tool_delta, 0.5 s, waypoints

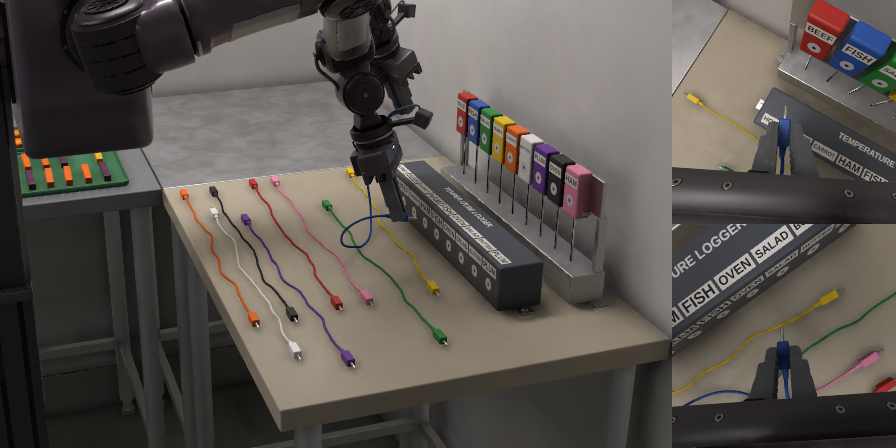R 101 709 1667, 30 95 -6, -20 0 -98, 11. L 121 606 1910, 34 89 32, 68 0 -73, 11. Base. Camera 812, 0 40 92, 100 0 0

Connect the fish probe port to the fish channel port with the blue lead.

R493450543512500461489 L526547542485501529489 B500500500
